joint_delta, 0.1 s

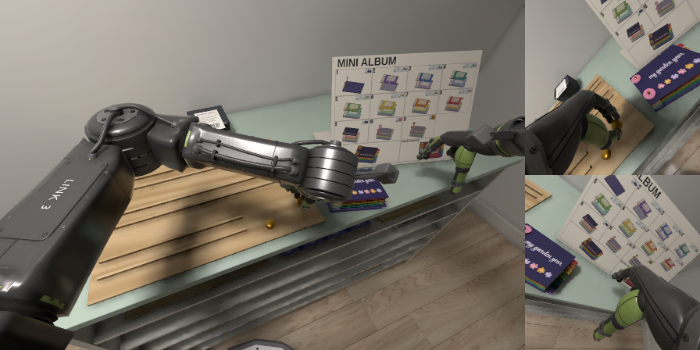R joints 86 73 -79 101 78 -62 19, 520 -366 897, 0 0 -100, 98 19 0, 96, tips 15 -11 123, 24 104 125, 7 106 126, -10 40 66, -21 39 59. L joints 91 6 -91 108 54 -103 108, 431 -51 867, 2 2 -100, -98 -18 -3, 14, tips 15 -31 124, 24 -60 125, 6 -61 125, -9 -40 58, -21 -39 53. Torso joints 305. Base. Head 6 46. Camera 102 6 1275, 69 7 -72, 10 -100 0

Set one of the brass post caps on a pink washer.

R493501496500495510502500t500500500i500501500m500500500r500500500l499500500 L514478511419503543433486t501485495i499506498m499508497r499499499l500499499 T506 B500500500
